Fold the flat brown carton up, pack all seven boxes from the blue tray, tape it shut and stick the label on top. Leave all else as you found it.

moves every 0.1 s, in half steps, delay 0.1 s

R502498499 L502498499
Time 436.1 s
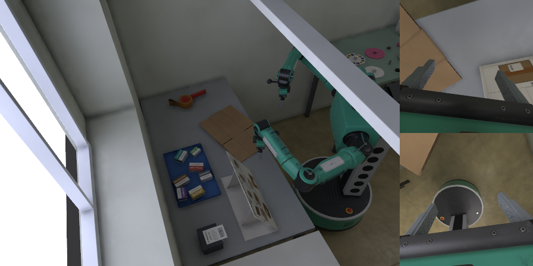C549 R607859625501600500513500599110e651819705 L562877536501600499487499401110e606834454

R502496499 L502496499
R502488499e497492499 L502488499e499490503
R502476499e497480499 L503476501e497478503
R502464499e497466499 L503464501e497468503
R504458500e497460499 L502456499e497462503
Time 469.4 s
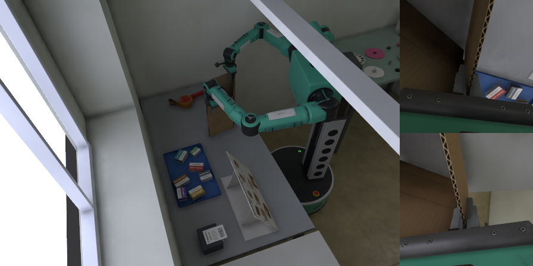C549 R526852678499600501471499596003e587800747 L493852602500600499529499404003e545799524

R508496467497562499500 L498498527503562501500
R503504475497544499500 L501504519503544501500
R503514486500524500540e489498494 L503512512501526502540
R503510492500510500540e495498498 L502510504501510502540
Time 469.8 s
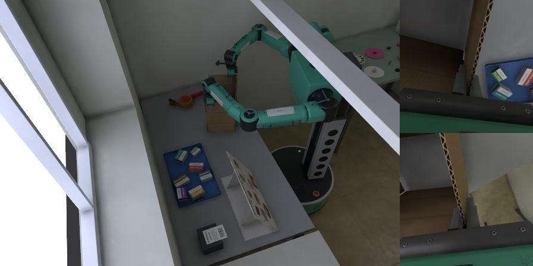C549 R527853672500600500510500600003e584802745 L492853607500600500490500400006e544799528

R503502497500502500539 L502502499500502500533
L503498497
hold
L504498498
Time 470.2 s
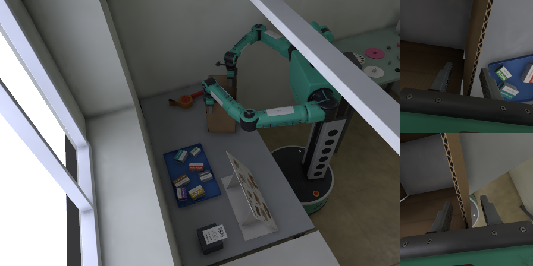C549 R527854672500600500512500599050e584801745 L492854607500600500488500401050e544800529

hold
hold
R474474489487500501520 L532484498519500499500
R443452478473498502540 L560470499538498498500
R430440470467498503500 L576462495546496496500
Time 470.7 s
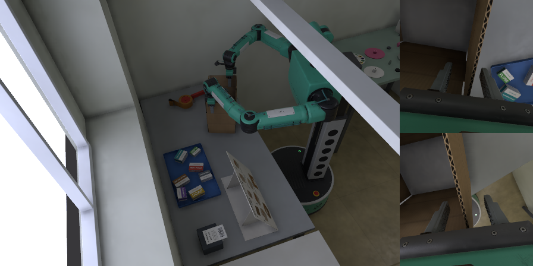C549 R521850670499600491511509599084e583801744 L498851608501599512488512401050e545802520

R432442470468498502526 L576460497546498496496e524536406
R430440472469498504500 L577458499545498495500
R436444474469498504500 L572460501543498495500
R459462467 L548474513531500496500
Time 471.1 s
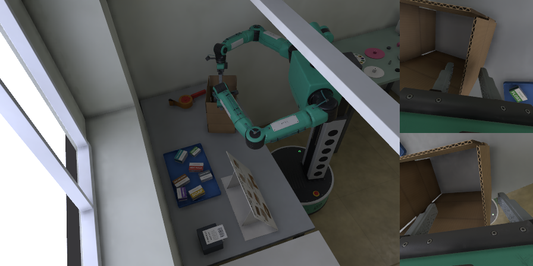C549 R507838665497595469509531594110e578801741 L513844607503591542491542410046e551810501

R484482461493500503500 L523486525518500497500
R497494471499500503500 L507494523
hold
hold
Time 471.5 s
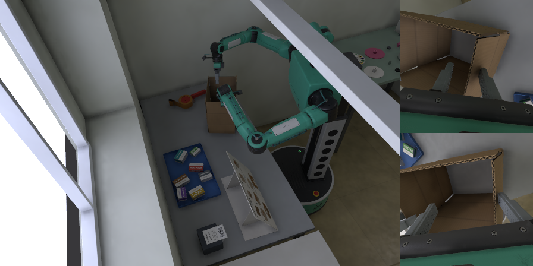C549 R504836660496594466509534593110e574801739 L516842611505587549491549413047e552813500

R505498496
R504498494 L502498499
R501500482 L503498512506500500500
R500504468 L504500526513500499500
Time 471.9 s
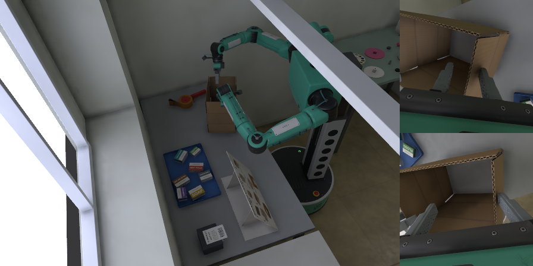C549 R504836659496594466509534594110e574802738 L516842612505587550492550414047e552813501

R499508455e471504475 L505506535517500500500
R499514449e471504475 L505512535517500500500
R499520449e473510476 L507518534517502500500
R498528453500500500500e472512475 L506524532517502500500
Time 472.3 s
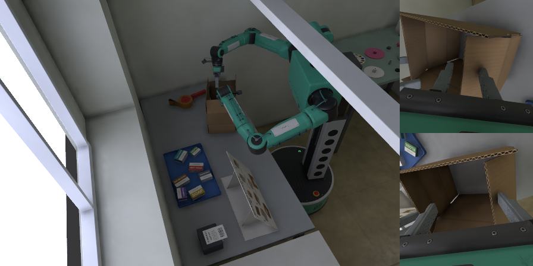C549 R503839650496594466509534594110e569802734 L516844618505581559492559420047e552819503

R499536460506500500500 L506526526516500498500
R498544464514502498500 L504526520516500498500
R500550468523500499500 L503526514516500498500
R498554475528500499500 L504528509514500498500
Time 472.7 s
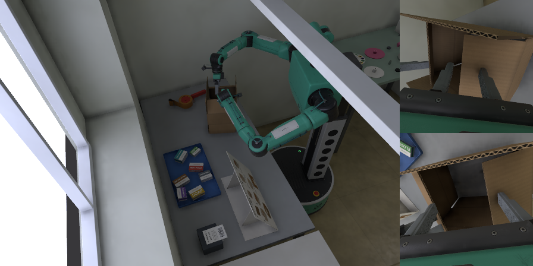C549 R502848643498597476509524597110e562804728 L517848623506573568492568427046e555826503

R499552481530500499500 L502528506512500497500
R501550487527502498500 L503528503510500498500
R501546491521502498500 L503526501508500499500
R502540495517500500500 L502522499
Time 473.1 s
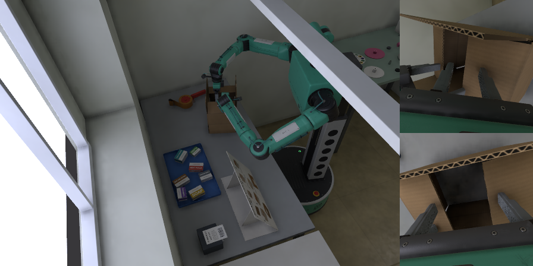C549 R502858640499600496510504599110e555806719 L517853624507568573493574433046e557832503

R501524497 L501514497502500499500
hold
R502502499500502500500
hold
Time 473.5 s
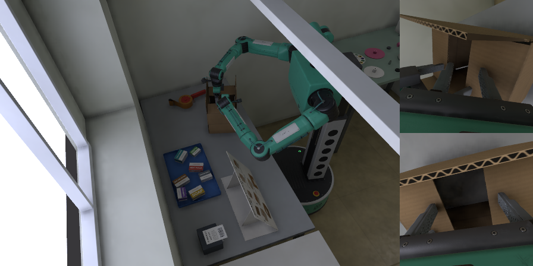C549 R502861640500600500510500600110e553806717 L517854624508567574493574434046e558834503

hold
R502504499 L509450479497498510472e495468476
R502506499 L517402463493496520500e491438456
L535384458487494538500
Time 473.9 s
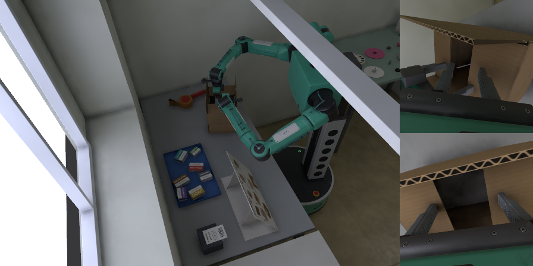C549 R502861640500600500510500600110e553807717 L518845621502569573489573432021e557827498

R504504498 L554406467482492552488
L566432482481490564500
L573456494480488567500
L574484511478488567500
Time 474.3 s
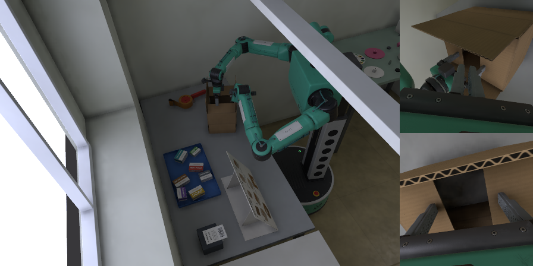C549 R502861640500600500510500600110e554807717 L530830616467571562467553422008e556814491

L569502526476488568500
L557520539475488566500
L542528545476490564500e466504613
L520534550479490556500e473508608
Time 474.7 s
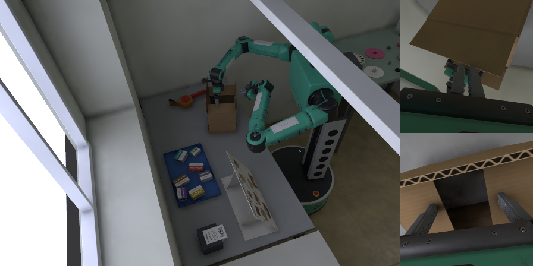C549 R502861640500600500510500600110e553807717 L542834623432555548456521413008e549813509

L502532547485490547500e481504596
L483524537488492535500e488500567
L465512525492496523500
L453504511
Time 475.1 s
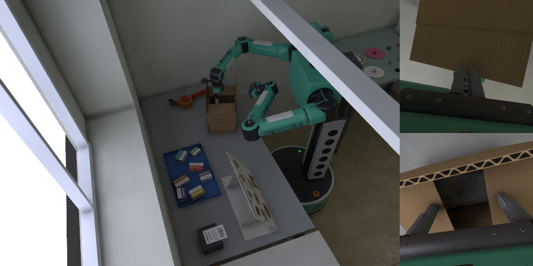C549 R502861640500600500510500600110e553807717 L539839631417539540457501410008e547814525

L450502503498500501500
L450506499498500496500
L454512499498500494500e500492485
L457520500498500494500e500492489
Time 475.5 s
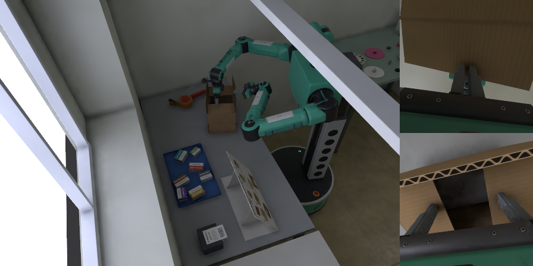C549 R502861640499600500510500599110e553807717 L529840632417540539457500410008e547813522

L458528498498500494500
L463534493497500493500
L468538485497500493500
L473536472497500493500
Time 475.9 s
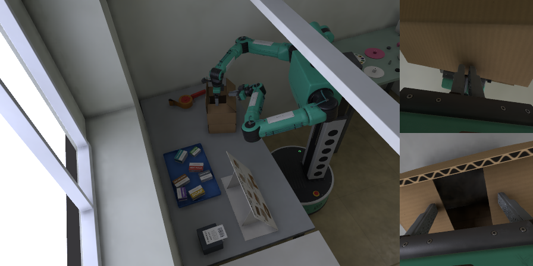C549 R502861640499600500510500600110e553807717 L522845632419543539457500410007e547813520

L480534456497498493500
L485532441495498489500e511498446
L489532435491500484500e511486442
L488530438488500477500e511482446
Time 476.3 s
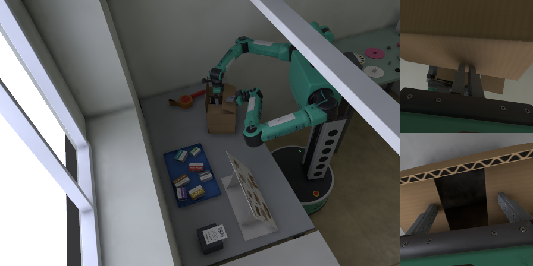C549 R502861640500600500510500599110e553807717 L518851623422550537457500410007e549813510

L490530444486498471500e507474458
L492532458485498467500
L496530474485498467500
L498520486490498476500
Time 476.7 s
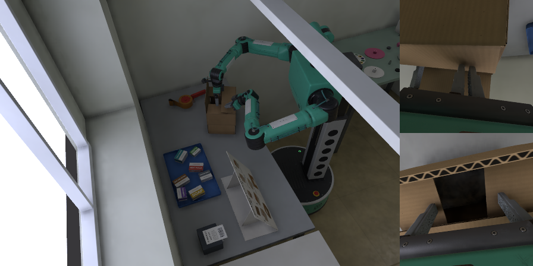C549 R502861640500600500510500599110e553807717 L516857615434568531457499410008e549808505

hold
hold
hold
R500454500498490505495 L503506497
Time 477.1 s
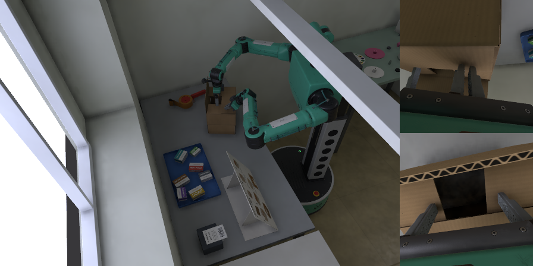C549 R502861640500600500510500599110e553807717 L515858614436571530457500409008e549807505

R498408496494478511476e503458512 L503510497
R495388489492460523500 L505510496
R493402483490446530500
R484412483490442534500
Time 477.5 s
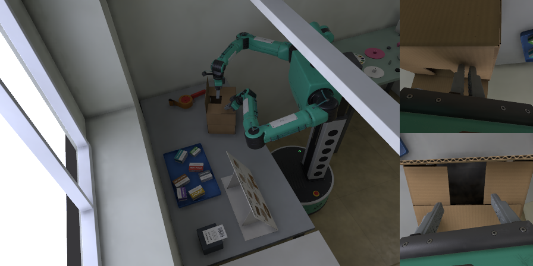C549 R501842638486599493484505599086e555799721 L516858614436571530457500409008e549807505

R474422485493446535474
R456442488497456529500
R442462489498466522500
R432494493499480513500
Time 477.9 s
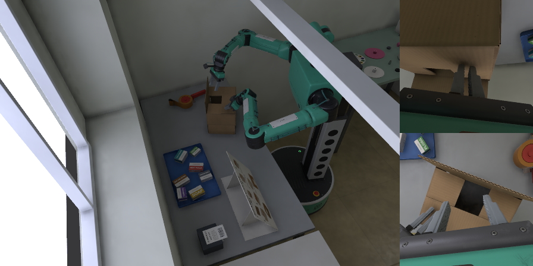C549 R492830636470594482452501588060e557796723 L516858614436571530458500409008e549807505

R438522497499490507500
R460540497e490512487
R485542495
R511532495500500504500
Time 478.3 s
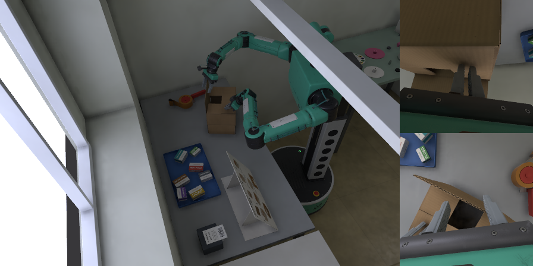C549 R483836636468593480448500585060e555799720 L515858614436571530458500409008e549807505

R530520494497500508500
R543508493492500512500
R549506493487500516500
R550510495485500521500
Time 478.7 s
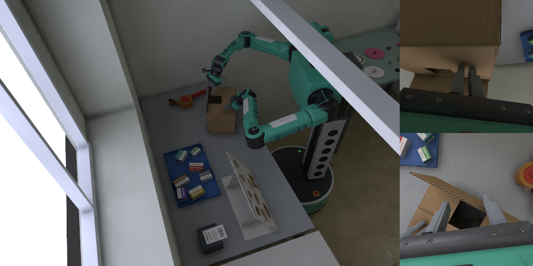C549 R490839635460588476448500585060e560802726 L516858614436571530457500409008e549807505

R550516495484498524500
R549524493484498524500
R547530494483500522500
R543534493481500523500
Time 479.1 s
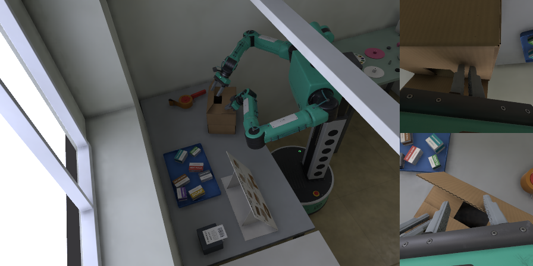C549 R499843634445577467447499585060e570807735 L516858614436571530457500410008e549807505

R538536493481498523500
R532538494483498522500
R526538494485500521510
R521538494486500519500
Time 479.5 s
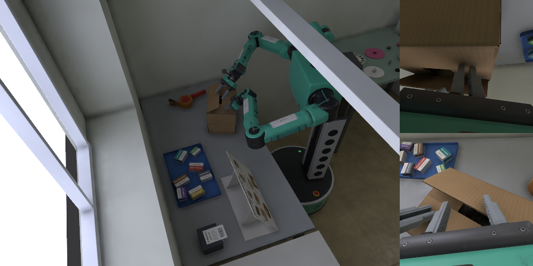C549 R505850633433562458446499584066e580814740 L516858614436571530457500410008e549807505

R517538495487498516500
R510532494489498511500
R504526494492500507500 L501508497
R500522494495500504500e503514497 L501498497
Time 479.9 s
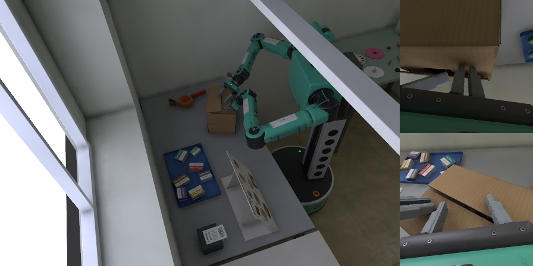C549 R508856632428551453445499584070e585819742 L516858614436571530457500410008e549807505

R498522496496500502500e501510497 L501488497
R499514498e499504498 L501488497
R502510499499502498500
L504496498
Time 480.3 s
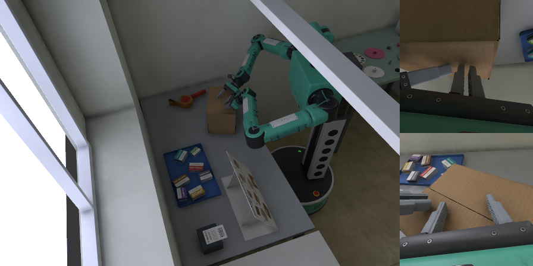C549 R507858632427549452445500584070e585820742 L516856614437572529458500409008e549806505

hold
L504490494
L510450477499500498500e504466477
L520408453500498494500e510438455
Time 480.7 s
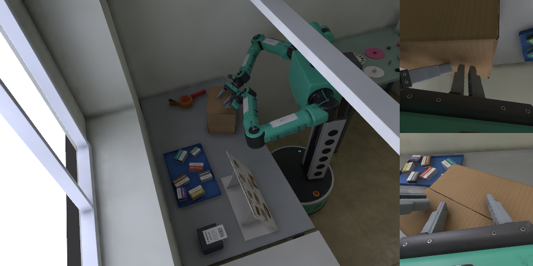C549 R507858632427549452445500584070e585820742 L516852612437572529458500409008e549804503

L535404427501490480500e518430439
L550428406499482466500
L563456388496476454500
L573472376495470446500
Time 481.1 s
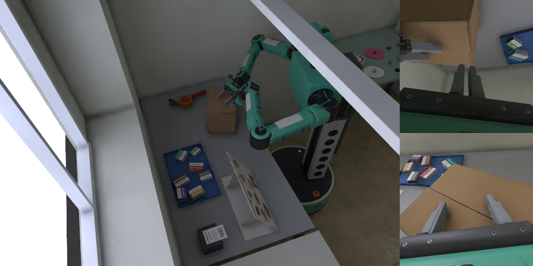C549 R507857632427549452445500584070e585821742 L525837594451584522469507405008e555792488

L579482371493464440500e548476422
L582480367489462440500e552474425
L582478367485462441500e554474431
L576480379483464447500
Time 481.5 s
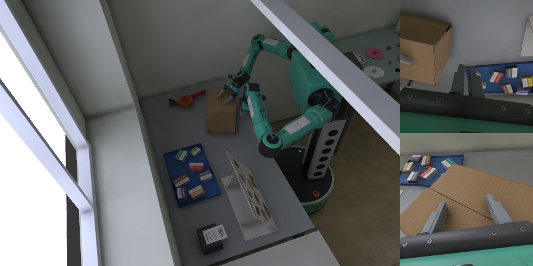C549 R507857632427549452445500584070e585821742 L541833567485599507497506400008e565787472

L549484420488476464500
hold
L505500496
hold
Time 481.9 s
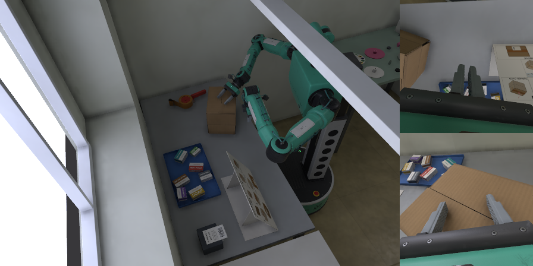C549 R507857632427549452445500584070e585820742 L547831557500600500508500400008e570786467

hold
hold
L501500497
hold
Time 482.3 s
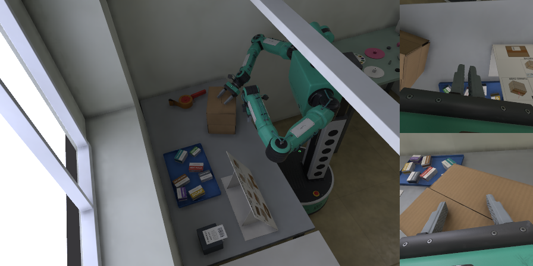C549 R507857632427549452445500584070e585820742 L547831557500600500508500400008e570786467

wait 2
R500508500
R501508497 B501500499
R502508495501500497500 B501499498
R501508491 L500500500 B502498496
R502508488501498497500 B502498495
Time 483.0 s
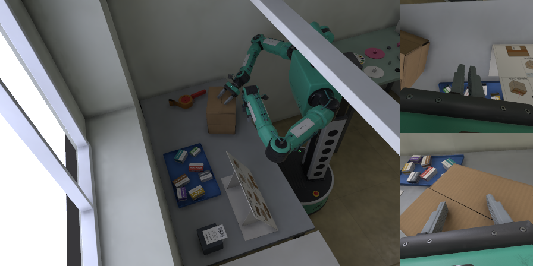C549 R507858631427549452445500584070e585821742 L546831557500600500508500400008e569786468

R505508485 B503498494
R505508481501498497500 B504497493
R508508477501498497500 B504497492
R507508475501496497500 B505497491
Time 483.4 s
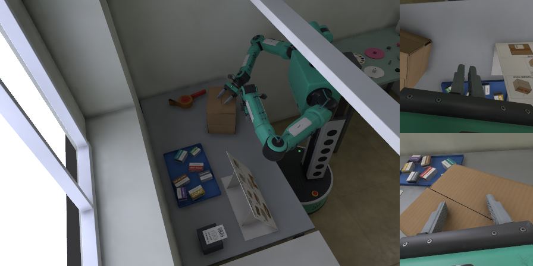C549 R507858632427549453445499584070e584823742 L544831561500600500506500400008e564786471

R510508472499496498500 B505496490
R509508468499496498500 B506495489
R510508466501496497500 B506495487
R511508463501494497500 B507495486
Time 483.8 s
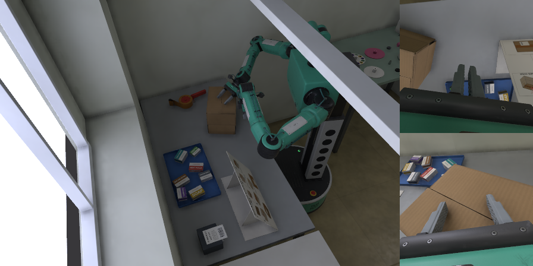C549 R507858631427548452445500584070e583825743 L541831565500600500503500400008e558786475

R509508459501494497500 B507494485
R512508456501494497500e468510474 B508494485
R512508456501494497500e467510472 B509493484
R513508452501494497500 B509493482
